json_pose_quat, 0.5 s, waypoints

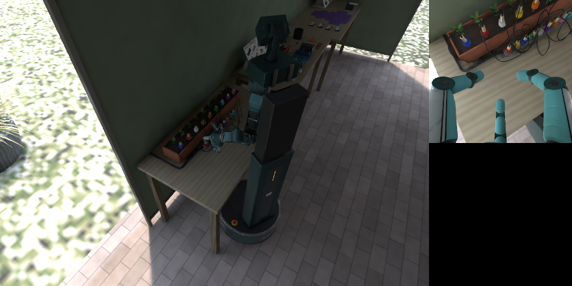R 110 276 1061, 59 2 -81, -42 -85 -33, 68, tips 0 -43 150, 37 21 150, -37 21 150. Base. Camera -812 732 2154, 61 -31 -73, -46 -89 -1
{"arm": {"position": [0.110, 0.276, 1.061], "rotation": [0.094, -0.915, 0.261, -0.293], "gripper": 0.068, "thumb": [0.000, -0.043, 0.150], "index": [0.037, 0.021, 0.150], "middle": [-0.037, 0.021, 0.150]}, "base": [0.000, 0.000, 0.000]}

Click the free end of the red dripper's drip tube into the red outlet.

{"arm": {"position": [0.084, 0.286, 1.088], "rotation": [0.107, -0.919, 0.310, -0.217], "index": [0.037, 0.021, 0.151]}}
